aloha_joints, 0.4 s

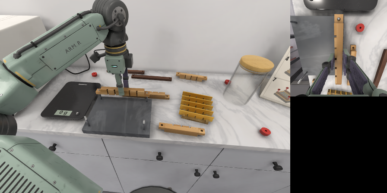R joints -79 106 65 108 -114 -107 51, 618 157 87, 1 0 -100, 100 7 1, 19. Torso joints 577. Base. Head 9 43. Camera 238 12 413, 73 11 -68, 15 -99 0
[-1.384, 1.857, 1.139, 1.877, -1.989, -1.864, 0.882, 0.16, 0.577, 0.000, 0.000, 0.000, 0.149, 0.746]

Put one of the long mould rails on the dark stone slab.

[-1.420, 1.882, 1.218, 1.925, -1.990, -1.766, 0.899, 0.00, 0.577, 0.000, 0.000, 0.000, 0.149, 0.746]
